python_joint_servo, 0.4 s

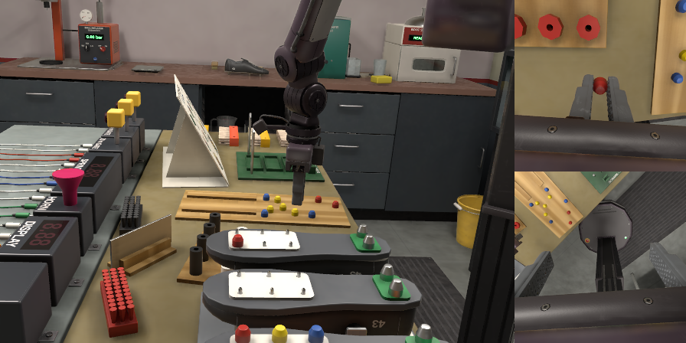R joints 147 11 -101 98 -84 55 174, 377 23 589, 0 0 -100, 0 -100 0, 110. L joints -29 100 -26 120 -35 -16 136, 248 412 107, -1 0 -100, 40 -91 0, 15. Torso joints 939. Base. Camera -239 1269 487, 54 -78 -32, -81 -58 5
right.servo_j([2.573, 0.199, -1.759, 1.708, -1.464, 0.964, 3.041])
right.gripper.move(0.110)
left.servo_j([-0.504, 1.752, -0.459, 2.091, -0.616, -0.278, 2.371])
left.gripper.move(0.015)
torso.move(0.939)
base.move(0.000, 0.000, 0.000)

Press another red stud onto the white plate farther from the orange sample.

right.servo_j([2.574, 0.198, -1.756, 1.708, -1.466, 0.965, 3.043])
left.servo_j([-0.366, 2.017, -0.807, 1.998, -0.324, 0.002, 2.306])
left.gripper.move(0.000)
